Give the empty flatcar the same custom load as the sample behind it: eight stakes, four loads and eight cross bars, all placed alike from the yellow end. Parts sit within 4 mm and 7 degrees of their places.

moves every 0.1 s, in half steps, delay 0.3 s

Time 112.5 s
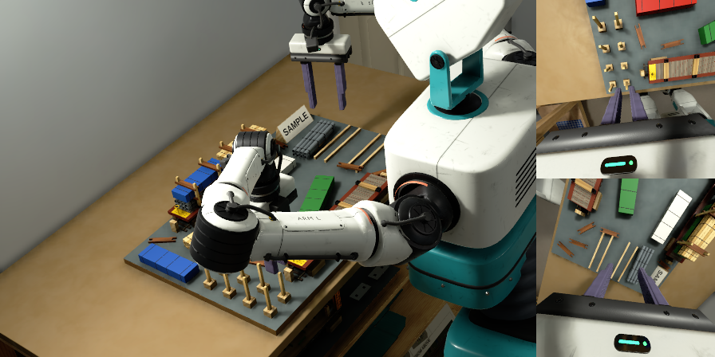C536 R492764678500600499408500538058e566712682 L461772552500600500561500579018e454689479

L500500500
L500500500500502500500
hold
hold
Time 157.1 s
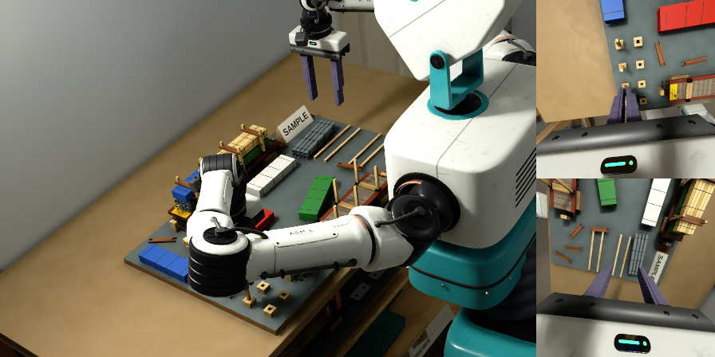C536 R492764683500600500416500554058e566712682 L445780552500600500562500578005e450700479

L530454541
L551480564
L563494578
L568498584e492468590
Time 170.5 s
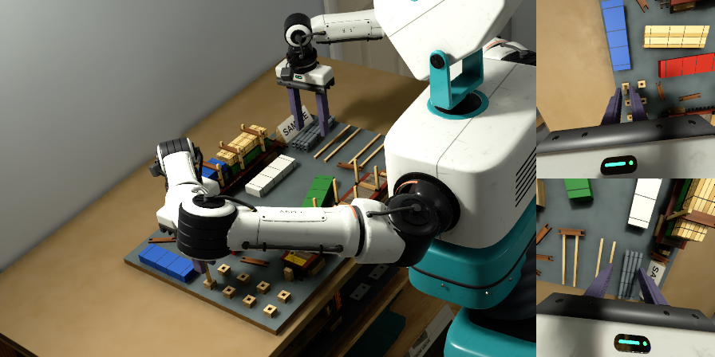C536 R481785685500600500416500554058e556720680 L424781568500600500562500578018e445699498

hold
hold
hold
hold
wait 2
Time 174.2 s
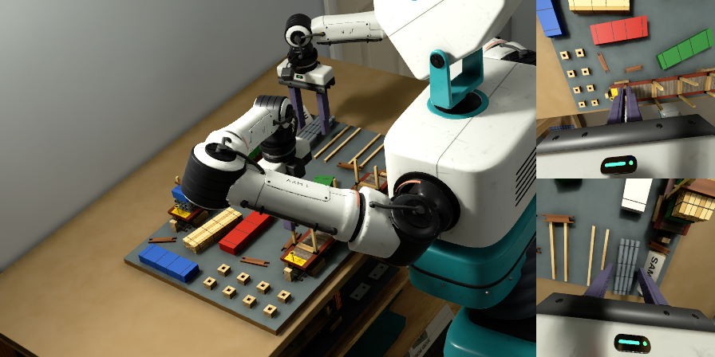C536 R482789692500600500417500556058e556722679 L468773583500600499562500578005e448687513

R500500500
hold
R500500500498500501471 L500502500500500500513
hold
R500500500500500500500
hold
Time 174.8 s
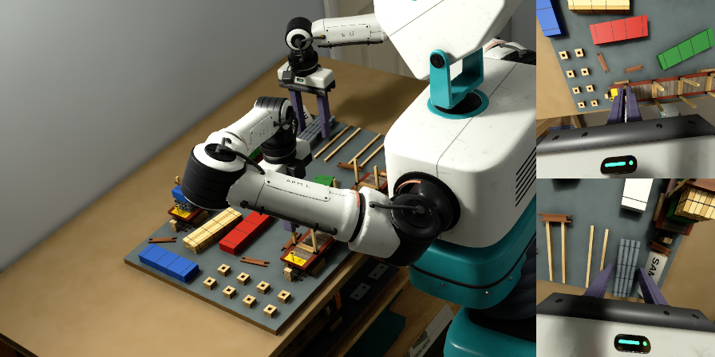C536 R482790692500600500417500556058e556723679 L469774583500600500562500578005e448687513

L500500500
hold
hold
hold
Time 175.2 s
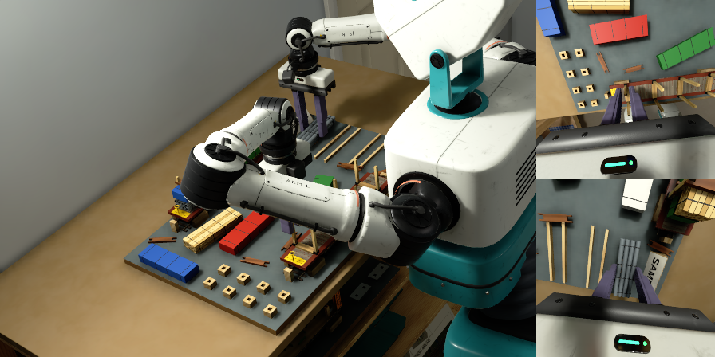C536 R482790692500600500417500556042e556723679 L469774583500600500562500578018e448687513

R500492500 L500488500
R500480500 L500474500
R499460494 L496464502
R499442485 L488464504501498502500e509484491
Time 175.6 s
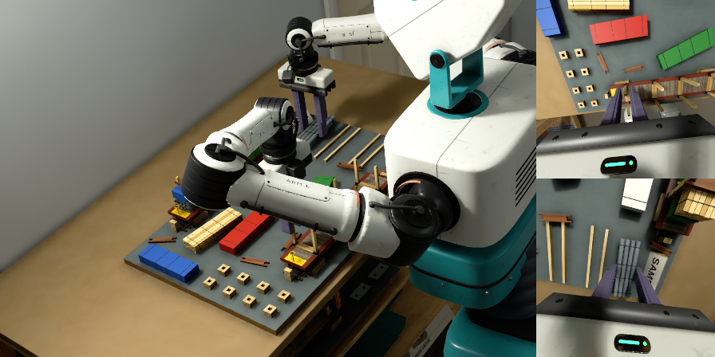C536 R482790692500600500417500556041e556723679 L469774583500600500562500578018e448687513

R500432464 L465476511503492501500e506490495
R501432445 L443492520504486503507
R497434429499502498500 L424500528503484505500
R496436419 L410500531503482505500
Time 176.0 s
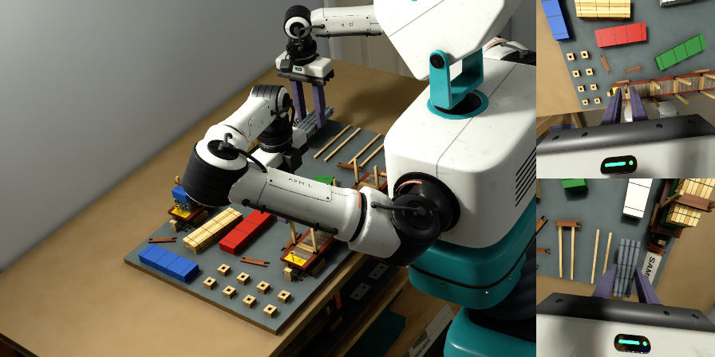C536 R482781689500600500417500556041e556719679 L467767584499600500561500579018e450685512

R498448413500502500500 L405500533503480505500
R500464412 L405500533504478507500e499508528
R498480413497502499500 L406500533504478507500e500506531
R498494413497502499500 L406500535504480507500
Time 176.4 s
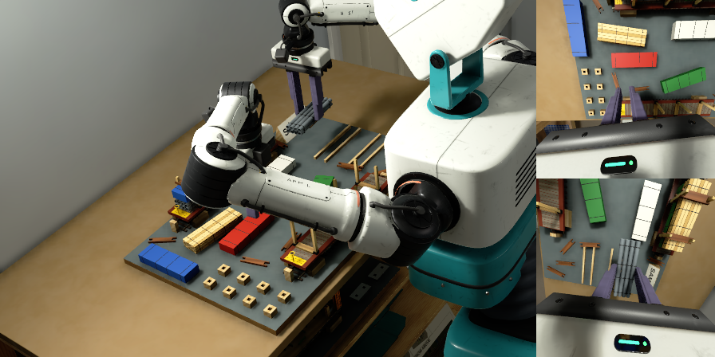C536 R481766673500600500418500557041e555713679 L449766590497600502550500587023e449686514

R498500413e477490487 L405502533503480510500
R498502413 L405502533503480510500
R499500415500502500500 L405510533502480508500
R498500413 L406524535504478507500
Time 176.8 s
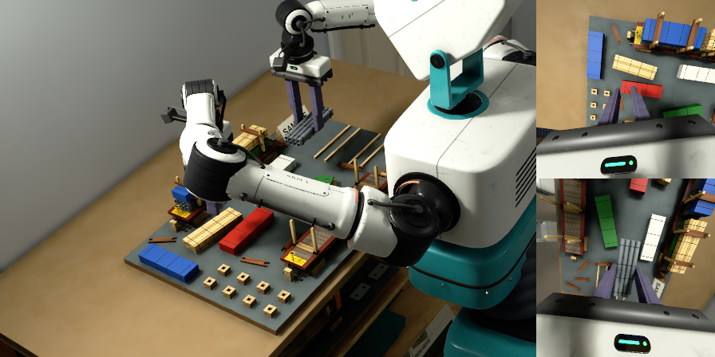C536 R481763654500600500418500558041e552711677 L429766597492600503536500593025e448689521

R498500413497502499500 L407542534503480510500
R498500413 L413554532503482510500
R499500415498502501500 L434560525501486506500
R498500413 L458560515500490504500
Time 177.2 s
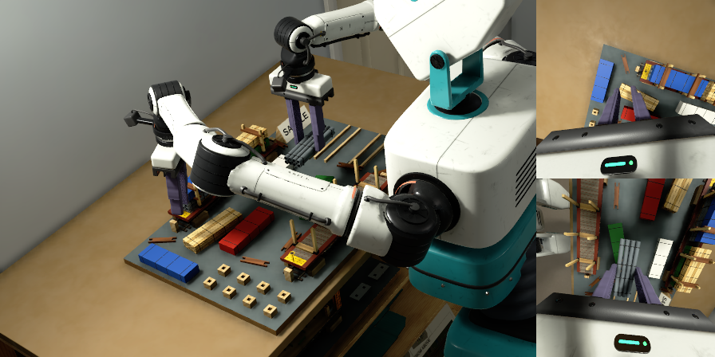C536 R481763638500600501419499559041e546709673 L411769603488599503522500598025e449696533

R498498413500502500500 L480556508
R498498413 L491552505
R499500415 L496538502502500504500
R499500415498502501500 L499520503
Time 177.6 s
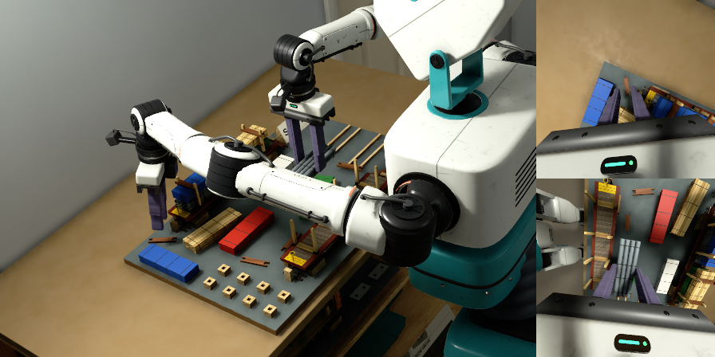C536 R480763617500600500420500560041e537708666 L396782608484599501511501599025e451709546

R498500418 L501506502
R499500424
R498500445500502500500 L500500500
R500500464
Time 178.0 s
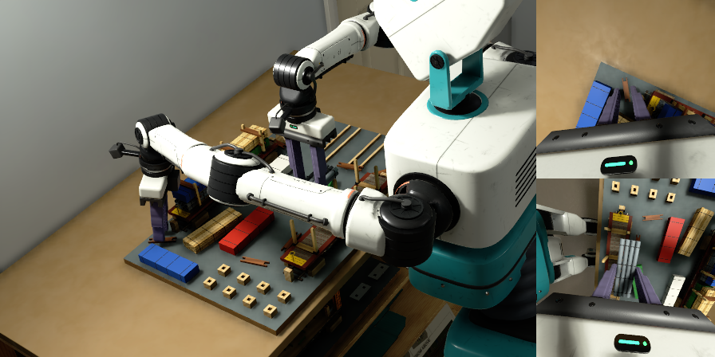C536 R480763598500600500421500561041e528706657 L395789608483598502511500599025e451713547

R500504482
R500508496
R500508500
hold
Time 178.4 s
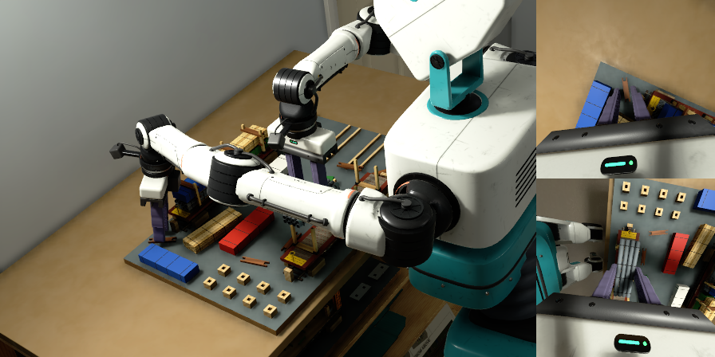C536 R480763587500600501421500562041e522705648 L395789608482598502511500599025e451713547

R500502500
hold
hold
hold
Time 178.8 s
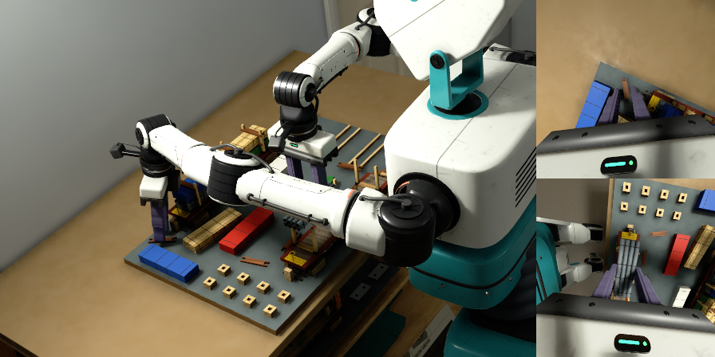C536 R480764587500600500421500562041e522706648 L395789608482598502511500599025e451713547

R500500500
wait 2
R500502500
R502506499
R502510499
R500512500
R500514500
R500518500
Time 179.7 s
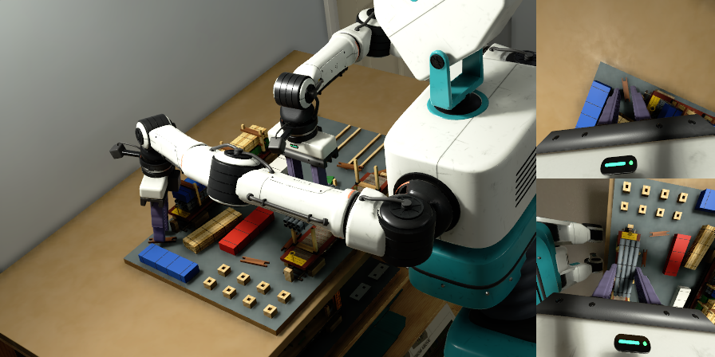C536 R480765587500600500421500562041e522706648 L395789608482598502511500599025e451713547

R500528500
R500540500
R500546500
R500544500
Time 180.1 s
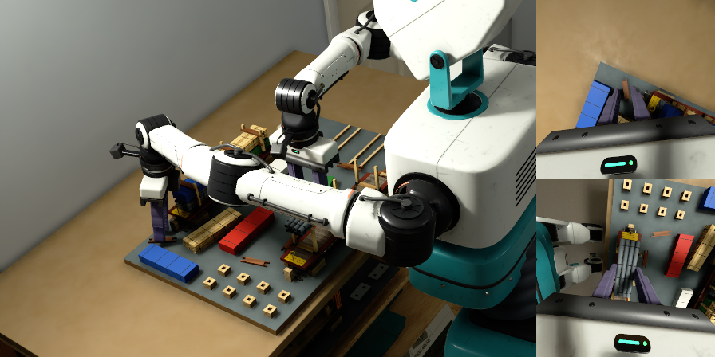C536 R480768587500600500421500562041e522708648 L395789608482598502511500599025e451713547

R500534500502500504500
R500522500503500505500
R500514500503500505500 L500500500
R500508500503500505500
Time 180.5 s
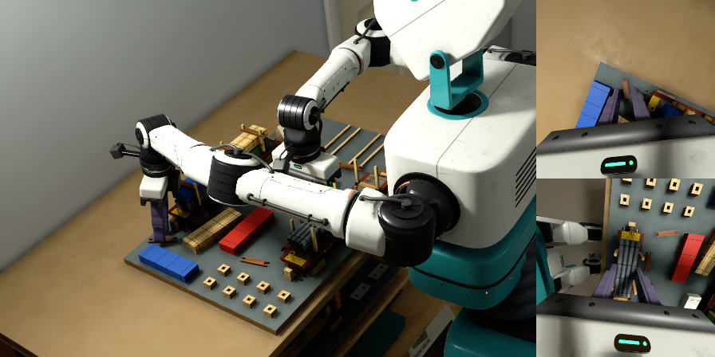C536 R480778587500600500421500562041e521713649 L395789608482598502511500599025e451713547

R502504499 L498506501
R504504498 L498512501
R504504498497500495500 L498514501
R502506499495500491500 L498512501
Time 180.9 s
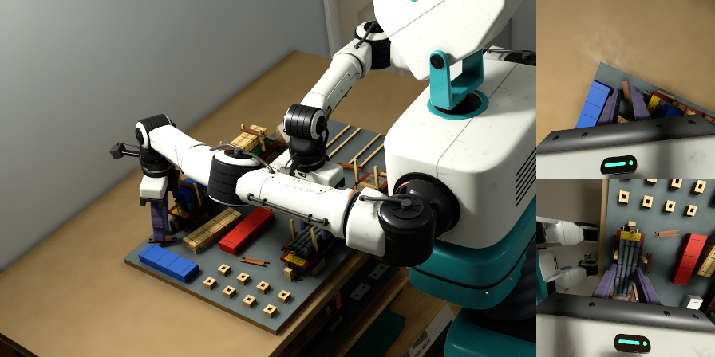C536 R480781587496600503422495562041e521714649 L395789608482598502511500599025e451713547

R500506500495500491500 L498510501
L500508500
hold
hold
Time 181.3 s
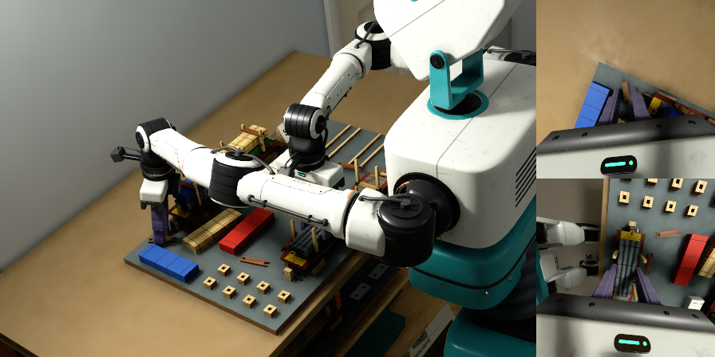C536 R480781586498600501421498562041e522714650 L395792609482598502511500599025e451715548

hold
hold
hold
R502500499500500496500
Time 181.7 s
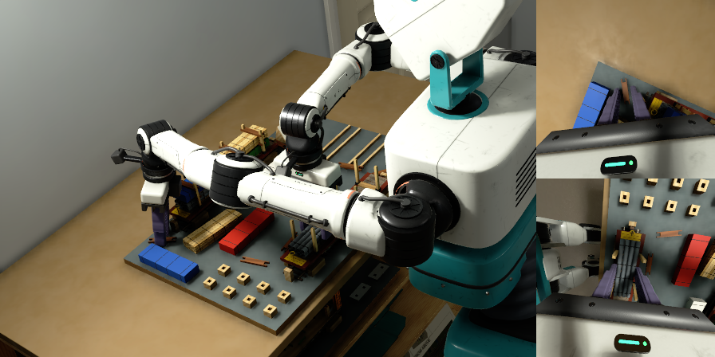C536 R480782587499600499421500562041e522715650 L395793609482598502511500599025e451716548

R502494499496500493500
R502496499496500493500
R500502500
R498506501499500498500
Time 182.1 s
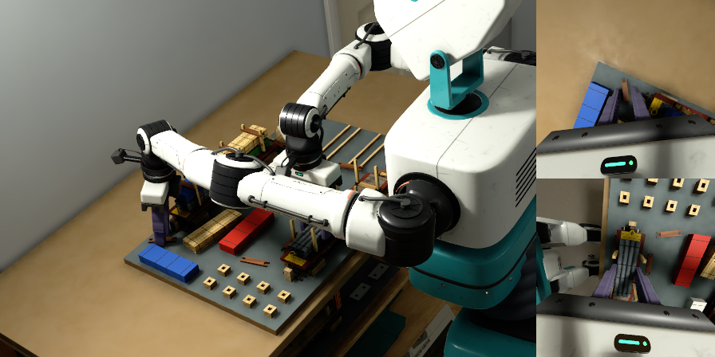C536 R480782587500600499421501562041e521715650 L395793609482598502511500599025e451716548

R496502502
R496502502502500504500
R500502500506500508500
hold
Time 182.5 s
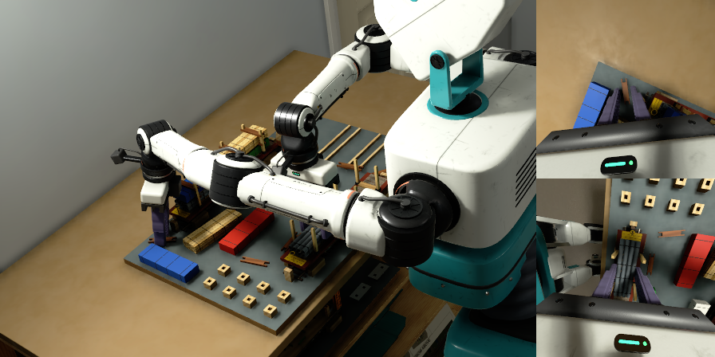C536 R480782586504600497421505562041e521716649 L395793609482598502511500599025e451715548

R502502499501500502500
hold
hold
R502502499500500500511 L500500500500500500475
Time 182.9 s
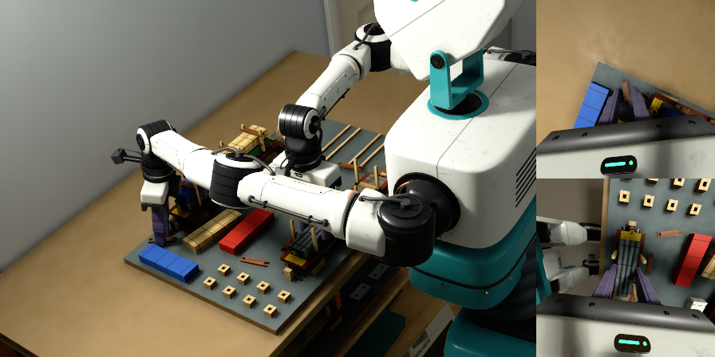C536 R480782587500600500421500562041e521715649 L395793609482598502511500599025e451715548

hold
hold
hold
hold
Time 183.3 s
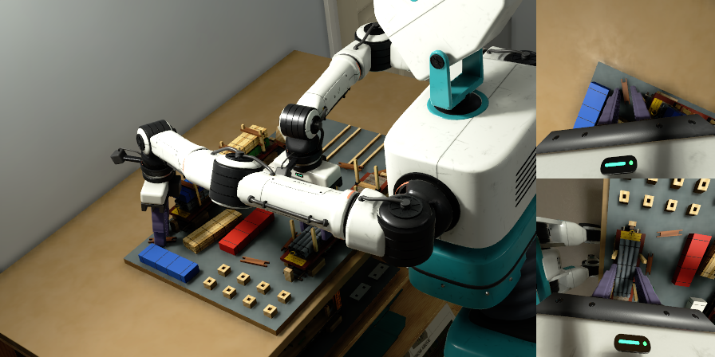C536 R480782587500600500422500562043e521715649 L395793609482598502511500599025e451715548

hold
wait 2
R498490501 L500492500
R500476500 L500480500
R502454504 L505462497500502500500
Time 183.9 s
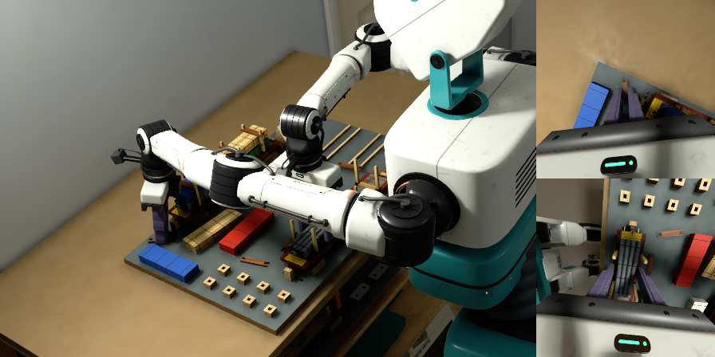C536 R480782586500600500421500562052e521715649 L395793609482598502511500599012e451715548

R506436508500502500500 L513444495
R517430525502508499500 L529434487500506500500e490438458
R529438543502514499472 L551432481499510498500e489428445
R539460563500520500500 L568432474499514498500
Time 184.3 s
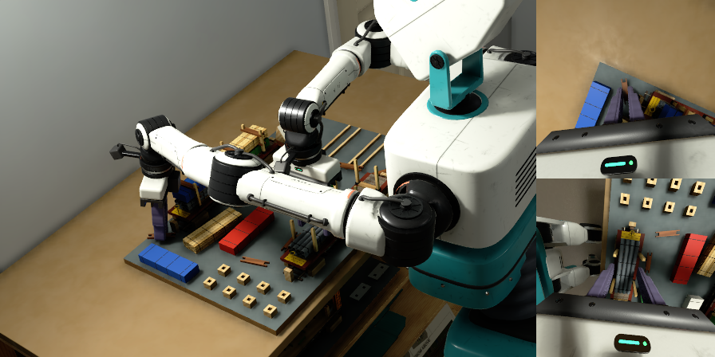C536 R480777587500600500421500562052e522712650 L395789609482598502512500599012e451713547

R547482575500524500500 L576436472499516498500
R552494579499526498500 L579446470499516498500
R552498579499524498500 L581460469498516496500
R552500579501524497500 L583478469498516496500
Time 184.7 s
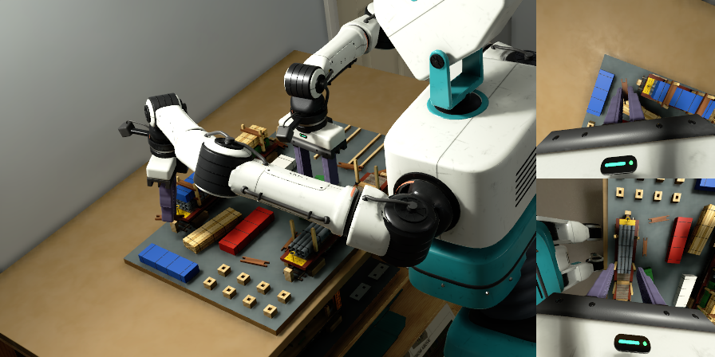C536 R486764596499600500428500569052e528706657 L405774605482598503518500598012e449698535

R552500579501526497500 L581494469499516498500e505474453
R552502579502526499500e580500546 L581500469499516498500e506476459
R550504580502524499500 L581502469498516496500e505482461
R549514578501524497500 L579500470499516498500
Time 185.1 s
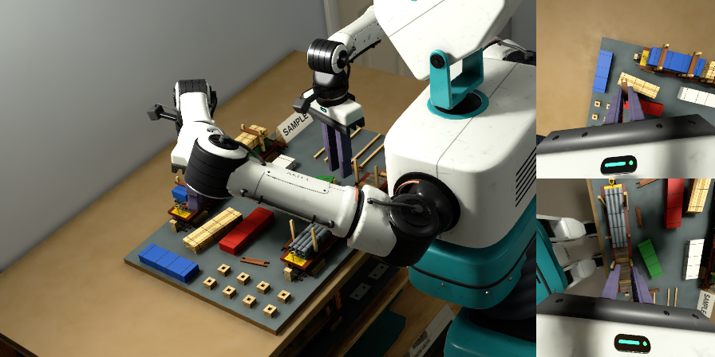C536 R496763611499600499440500580024e544707671 L420765599482598505529500596012e449689522

R551530577501524497500 L579502470499516498500
R550546575500524500500 L579500470499516498500
R545558569500522500500 L581500469499516498500
R533564551502516499500 L582500471499516498500e509484482
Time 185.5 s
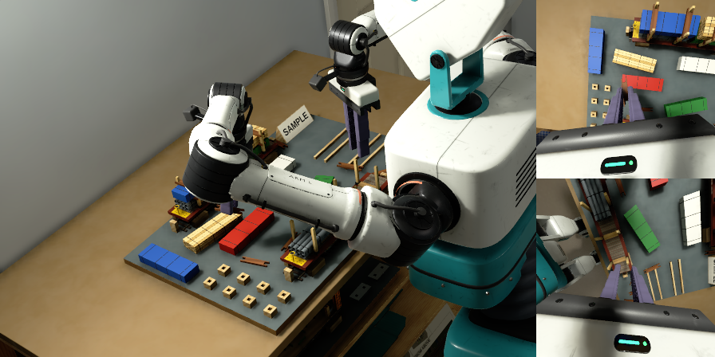C536 R508765630500600500459500591024e563709681 L440765591483598507542500591012e450684513

R520566530502510499500 L579502470499516498500e511482486
R509564513 L575502470499516498500e508486489
R503556505 L568500474499514498500e507490492
R498540501 L551500481499510498500e505492497
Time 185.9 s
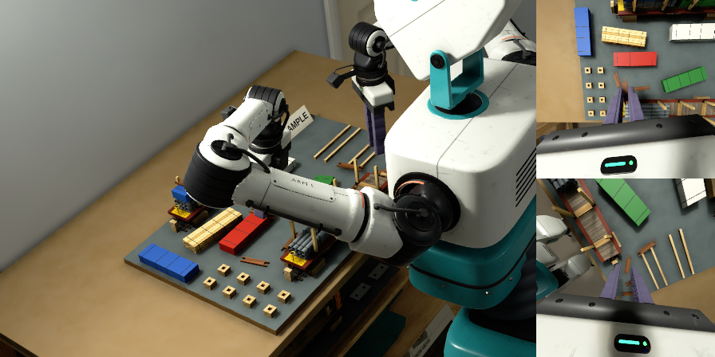C536 R518777644500600499474500597024e581716685 L457765585484598509552500585012e451681507

R500522500 L534502487499506498500e503496501
R499508498 L516506496e501498502
L504510500
L500508500
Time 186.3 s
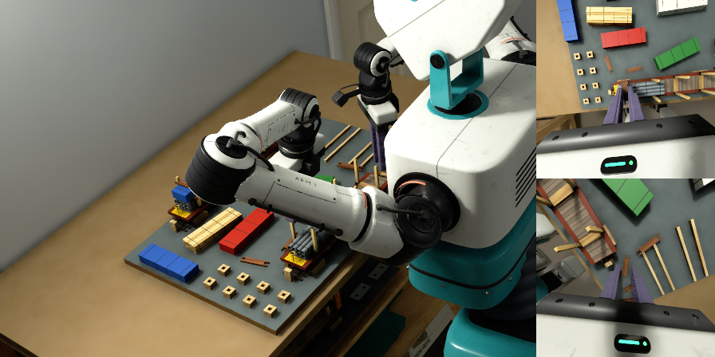C536 R519789646500600500476500597024e583721686 L472765579486598511561500579012e453678505

L500506500
hold
hold
hold
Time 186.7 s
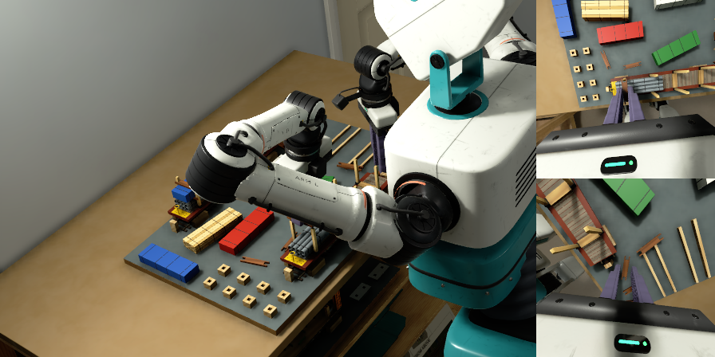C536 R519790646500600500476500597024e583722686 L474766579486598511562500579012e453679506

L500502500
L500504500
L501506497
L501508497
L500512500
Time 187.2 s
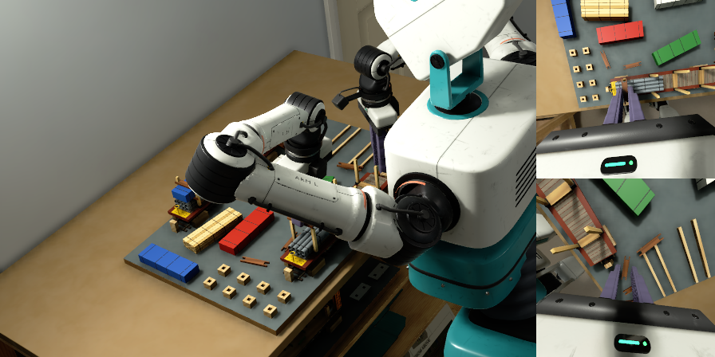C536 R519790646500600500476500597024e583722686 L474767579486598511562500579012e453679506

L501514502
L501520502
R500502500 L500524500500502500500
R500506500 L499528498
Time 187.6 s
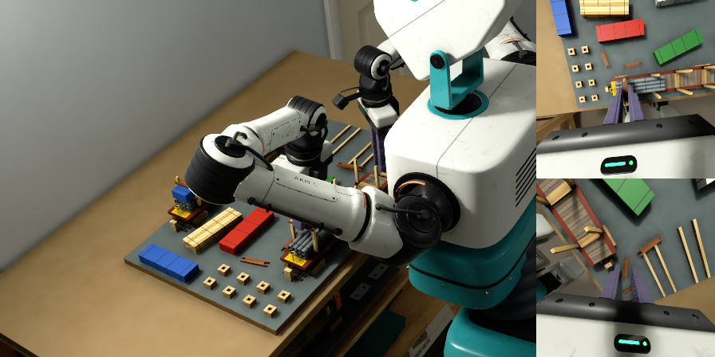C536 R519790646500600500476500597024e583722686 L474769579486598511561500579012e453679507

R500512500 L500528500
R500512500 L500522500
R500512500 L500516500
R500510500 L500510500
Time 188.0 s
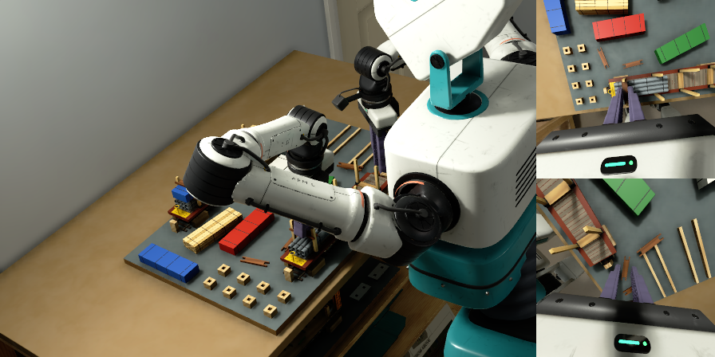C536 R519790646500600500476500597024e583722686 L474775578486599510562500578012e451681508

R500508500 L500506500
hold
L500502500
hold
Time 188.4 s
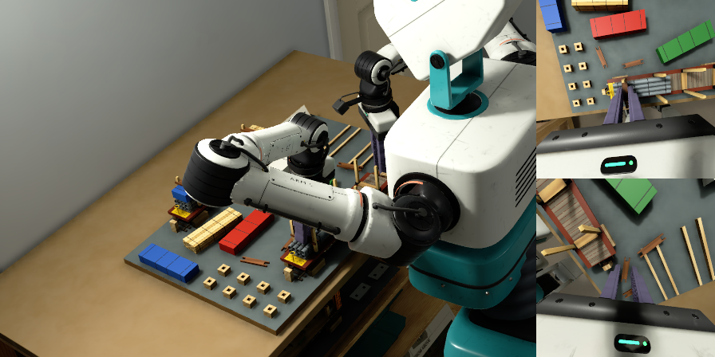C536 R519793646500600500476500597024e583723686 L474778579486598511562500578012e450683510

hold
R500500500500500500475 L500500500500500500510
L500500500500500500509
hold
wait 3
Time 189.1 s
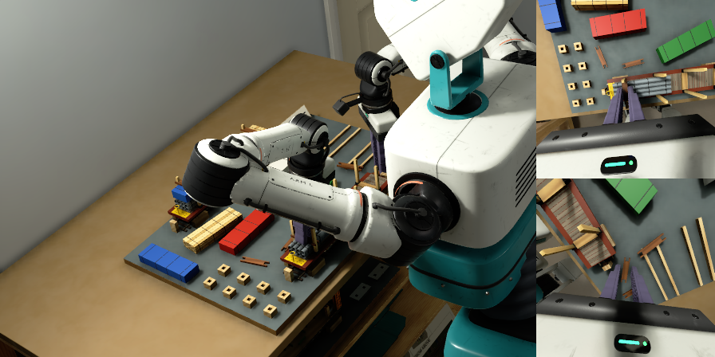C536 R519793646500600500476500597024e583723686 L474778579486598511562500578012e450683510

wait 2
L500486500
R500498500 L498468501500498500500e510482488
R500488500 L491446500500486500500e515474481
R500474500 L481432498499472498500e517472480
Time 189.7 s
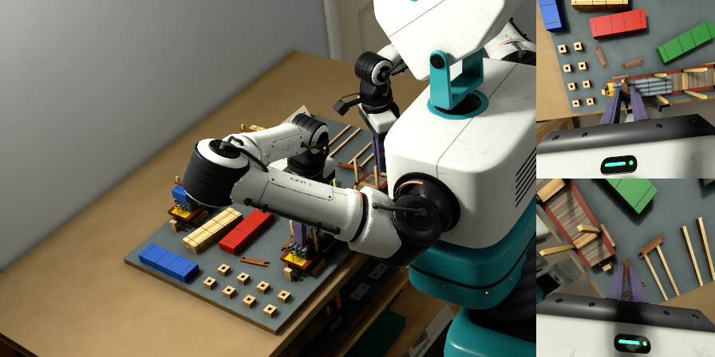C536 R519793646500600500476500597012e583723686 L474778579486598511562500578021e450683510

R499454498500502500500 L465446498498454496500e514478488
R496436493500504500500 L454470499498438496538
R482426473500514500500e467462497 L450490499498430496500
R468424451499524498500 L450498499498428496500
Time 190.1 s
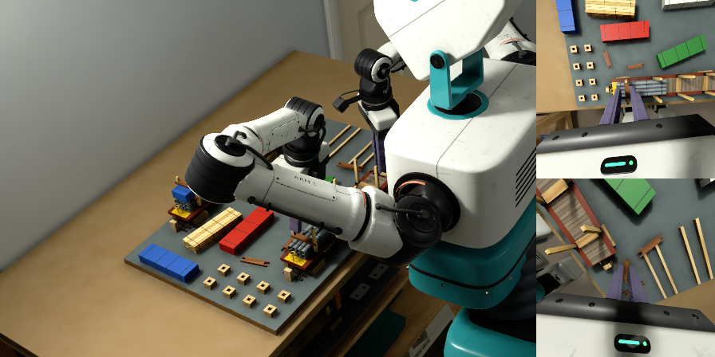C536 R519790646500600500476500597012e583722686 L472767579486599509554500584021e453679507

R459428438501530497500 L449500497501430497500
R457436434499534498500 L452500498501430497500e504498507
R458458432500534500500 L452500498501430497500e503498510
R459482433500534500500 L454500501503430496500e500500509
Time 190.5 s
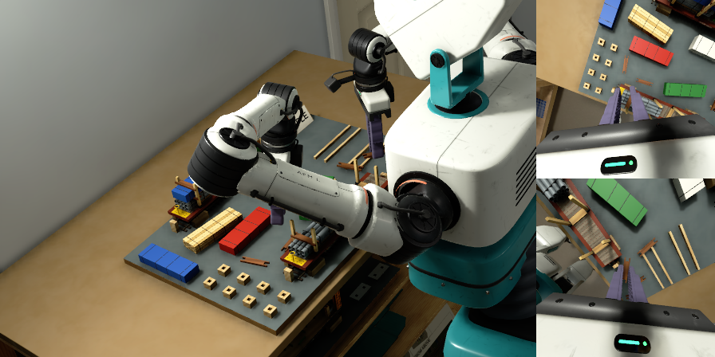C536 R515775641500600500486500599012e576714685 L461763578486599500506500600024e454677508

R456496433498534501500 L452502502503430496500e500500509
R456500433498534501500 L451502501504430498500
R456500433499534503500 L451500501504430498500e491514505
R456500433499534503500 L451500501504428498500e485522501
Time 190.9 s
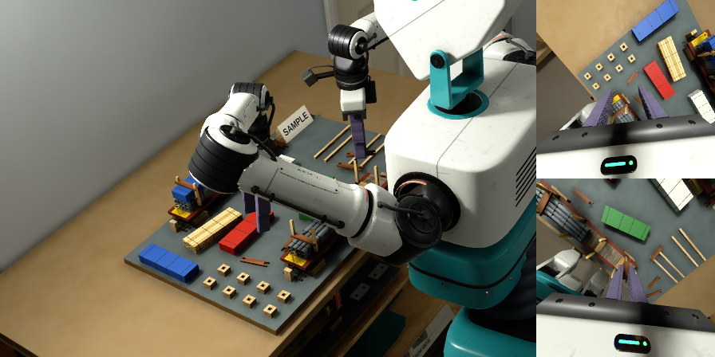C536 R506766626501600501511499599012e557707679 L451763578491599495454500589059e454677509

R456500433500534500500 L452500502504428498500e486522503
R457500434500534500500 L452500502504430500500e485524501
R457500434499532503500 L452500502504430500500e488520502
R460500440499530503500 L452500502504430500500
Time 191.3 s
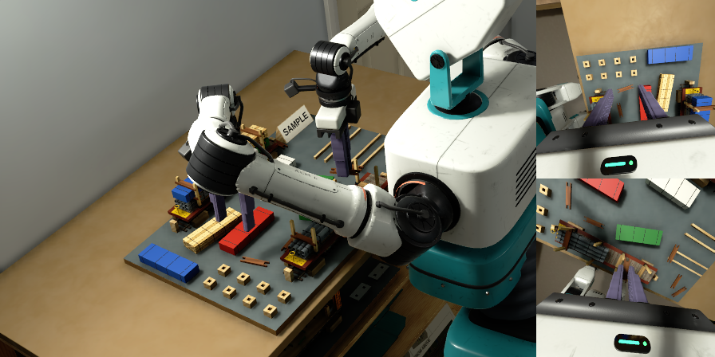C536 R496766611500600500537500593012e543705670 L440764578496600493415500552059e453679510

R474504459500520500500 L450500503503430501500e494514505
R488508481498510501500 L450500503504430503500e491520505
R495508494 L451500505504430503500
R500506500 L451498505504430503500
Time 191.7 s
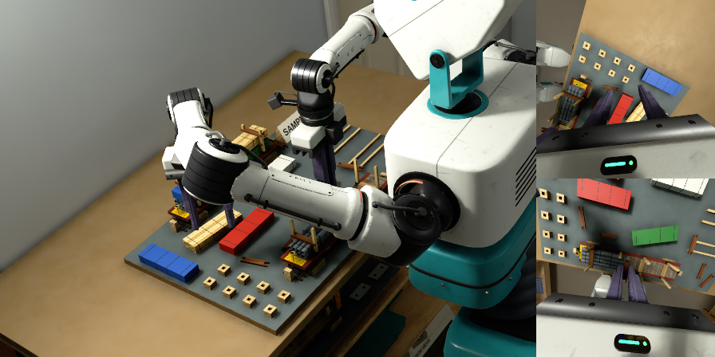C536 R487766597501600500558499581012e530702658 L430764579501600495400501501059e450683511

L452500502504432503500e492518506
R500502500 L454500501505438504500e491518505
L467500501504454503500
L481500503501474502500
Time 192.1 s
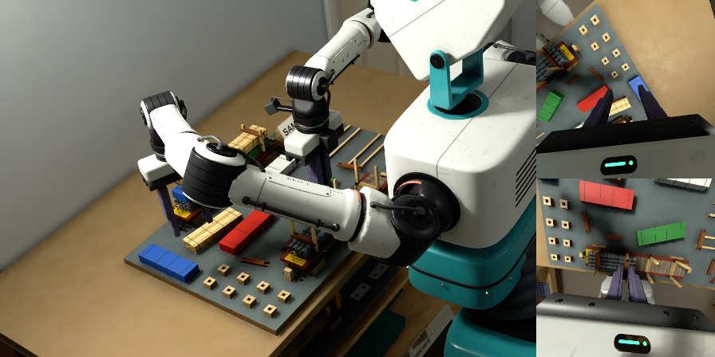C536 R485767594500600499562500579012e529703656 L420764580502600497410500456059e449687513

L494500501499490503500
L497500499
L499500498500500500500
hold
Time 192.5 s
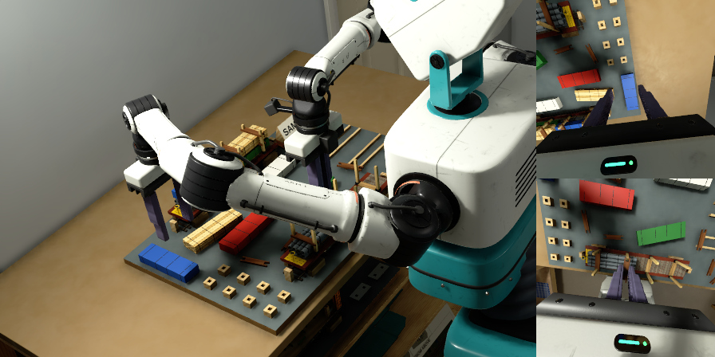C536 R485767594500600500562500579012e529703656 L411764580501600500436500423059e447689515

hold
R500502500
R500504500
R500506500
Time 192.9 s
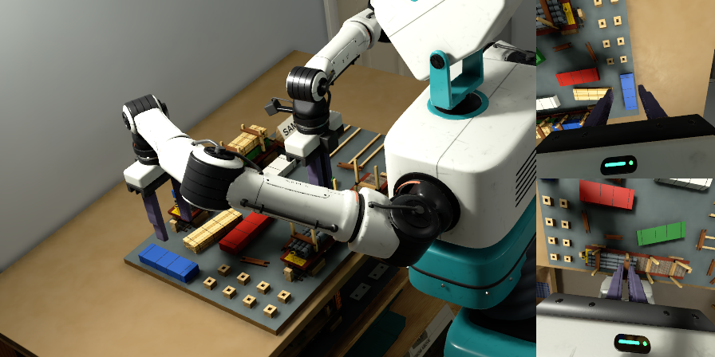C536 R485767594500600499562500579012e529703656 L411764580500600500437500422059e448689515

R500508500
R500512500
R500514500
R500520500
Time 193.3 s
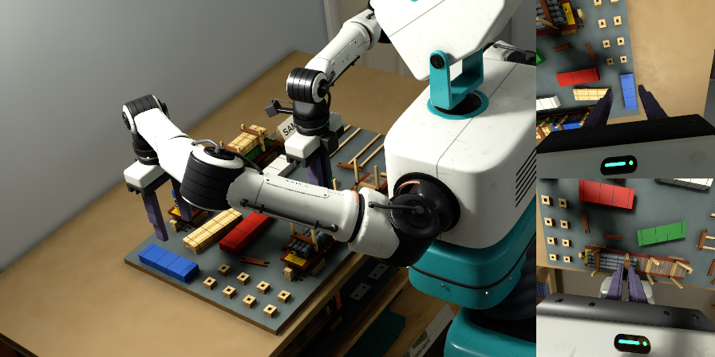C536 R485768594500600500562500579012e529703656 L411764580500600500437500422059e448689515

R500526500
R500528500
R500528500
R502524499
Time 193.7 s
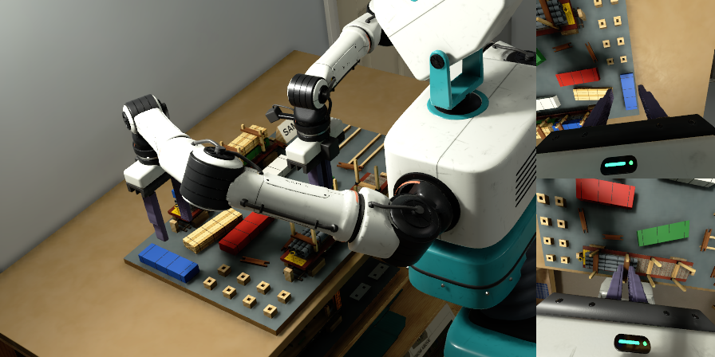C536 R486772594500600499562500579012e528705657 L411764580500600500437500422059e448689515

R500516500
R500510500
R500506500
R500504500
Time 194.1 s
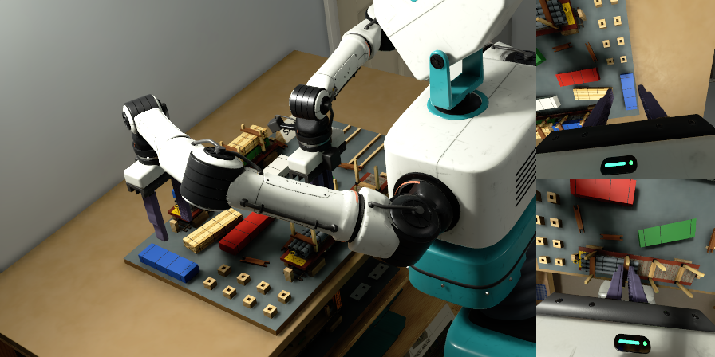C536 R486778594500600500562500579012e528708657 L411764580500600500437500422059e448689515

hold
hold
hold
R500500500500500500510
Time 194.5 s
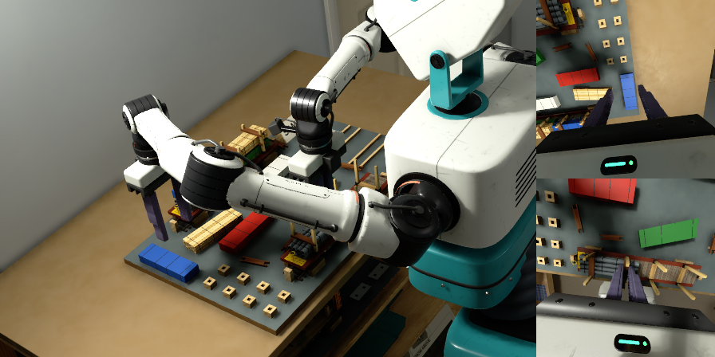C536 R486779594500600500562500579012e528709657 L411764580500600500437500422059e448689515

R500500500500500500509
hold
hold
hold
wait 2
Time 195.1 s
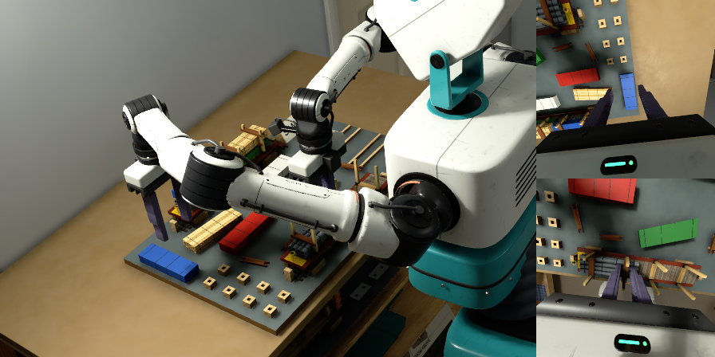C536 R486779594500600500562500579021e528709657 L411764580500600500437500422059e448689515

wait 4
R500484500 L488506508
R501466502 L476516515
R498446505500494500500 L461540525
R498434510500482500500 L452562529
R496448522502462499500 L464576521
R495472534502442499538 L483576511
